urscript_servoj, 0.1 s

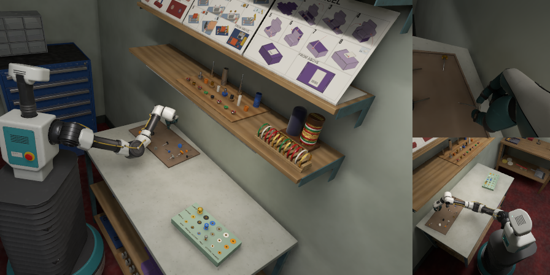R joints 44 51 75 53 -70 -12, 588 -574 73, 15 0 -99, 99 -1 15, 3, tips 15 34 124, 16 60 125, 7 44 70, -10 40 62, -22 39 56. Torso joints 238. Base. Camera -1100 -808 1189, 82 -1 -57, 8 -99 13
servoj([0.7603, 0.8860, 1.3014, 0.9288, -1.2297, -0.2125])
rq_move(247)
set_thumb([0.015, 0.034, 0.124])
set_index([0.016, 0.060, 0.125])
set_middle([0.007, 0.044, 0.070])
set_ring([-0.010, 0.040, 0.062])
set_little([-0.022, 0.039, 0.056])
set_torso([0.238])
set_base([0.000, 0.000, 0.0000])

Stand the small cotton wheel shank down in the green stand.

servoj([0.6877, 0.8905, 1.4271, 0.8292, -1.1888, -0.3318])
rq_move(255)
set_thumb([0.015, 0.039, 0.123])
set_index([0.016, 0.056, 0.124])
set_ring([-0.010, 0.041, 0.062])
set_little([-0.021, 0.039, 0.056])
set_base([0.000, 0.000, 0.0002])
